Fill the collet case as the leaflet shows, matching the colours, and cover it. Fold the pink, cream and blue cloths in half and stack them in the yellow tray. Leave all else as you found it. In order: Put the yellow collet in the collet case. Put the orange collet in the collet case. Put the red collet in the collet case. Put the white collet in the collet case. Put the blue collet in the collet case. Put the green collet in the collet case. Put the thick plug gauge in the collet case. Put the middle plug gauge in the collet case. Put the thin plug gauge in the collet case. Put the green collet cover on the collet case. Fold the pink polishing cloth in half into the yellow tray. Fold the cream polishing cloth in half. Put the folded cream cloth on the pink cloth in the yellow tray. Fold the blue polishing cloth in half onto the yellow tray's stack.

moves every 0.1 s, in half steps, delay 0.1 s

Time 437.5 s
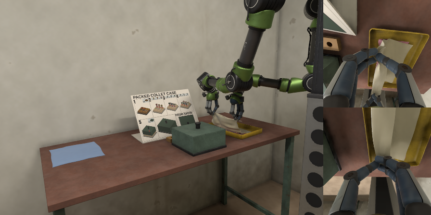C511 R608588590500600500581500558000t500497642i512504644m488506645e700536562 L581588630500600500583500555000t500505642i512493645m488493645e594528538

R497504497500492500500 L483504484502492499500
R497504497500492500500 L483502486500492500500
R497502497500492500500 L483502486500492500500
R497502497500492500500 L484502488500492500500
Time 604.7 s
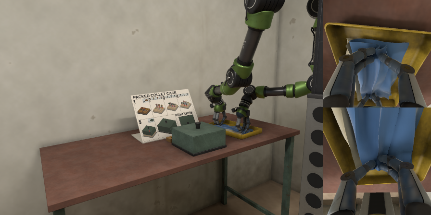C511 R619609596501600501583499556007t500488645i512511646m488512646e703536558 L595609637501600501584499554006t500510643i512488645m488487645e597524547

R494500493t500509497i500494498m500494498 L496500495t500497499i500503499
R496500495t500507497 L496500495500500500500i500503499m500503499
R497500497499500502500 L499500496499500502500t500497499
Rt500505498i500495499 Lt500498500
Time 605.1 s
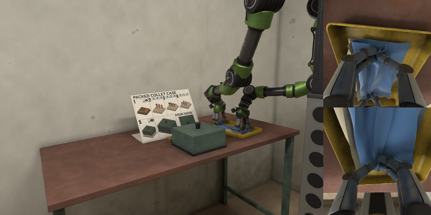C511 R618609595501600501583499556000t500493644i512509646m488510645e703536558 L594609637501600500584499554000t500508642i512491644m488490645e596524547

Lm500501500
Li500502500
Ri500496498m500496499 Lt500498500m500501500
Rt500506498
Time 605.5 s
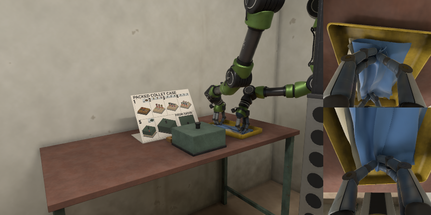C511 R618609595500600500583500556000t500493644i512508646m488509646e703536558 L594609636500600500584500554000t500506643i512491645m488492644e596524547

L499498498i500503499m500502500
Lt500498499
Ri500495498m500495498 L499494498
L501488498t500497499
L504484499t500500501i500501500m500499500
L506482500t500507502i500496501m500494502
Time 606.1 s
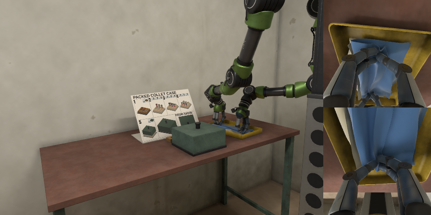C511 R618609595500600500583500556000t500493644i512509646m488509646e703536558 L594608636500600500584500554000t500506643i512492645m488493644e596524547

R501500498 L509480503t500513503i500491502m500489503
L512482505t500509502i500493502m500493502
L514484506t500512501i500489501m500489501
L512488507
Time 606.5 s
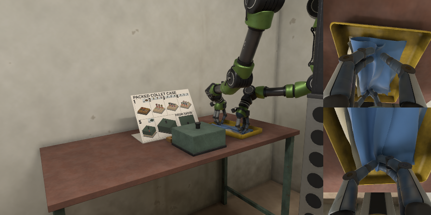C511 R618609595500600500583500556000t500493644i512509646m488509646e703536558 L596606637500600500584500554014t500516645i512485647m488485647e597525546

hold
L505496503i500497500
hold
hold
